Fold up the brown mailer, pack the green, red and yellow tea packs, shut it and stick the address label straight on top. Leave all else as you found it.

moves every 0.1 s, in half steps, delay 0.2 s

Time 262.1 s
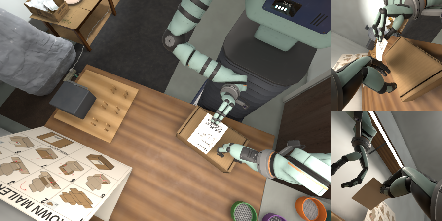C570 R537625286443523421486403481000t513534604i518543606m503545604e506626369 L548635261494599490587500451029t513481604i518440605m503439605e642599259

hold
hold
hold
hold
R497496501
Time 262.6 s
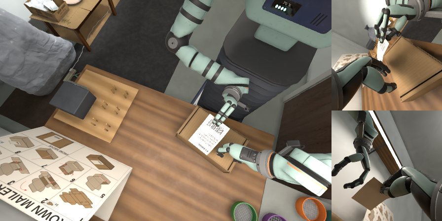C570 R538626285440521423487402483000t513535604i517543606m503545604e509628368 L548635261494599490587500451029t513481604i518440605m503439605e642599259

hold
hold
R499498502
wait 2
R504522506501500498500
R506546511503500497500
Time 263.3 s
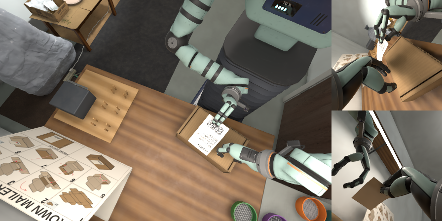C570 R538626285440521423488402483000t513535604i517543606m503545604e508627368 L548635261494599490587500451029t513481604i518440605m503439605e642599259

R509546515507500494500
R512536518509500493500
R512530518509500493500e508506507
R511528515509500493500e505504504
R508526512509500493500e505504504
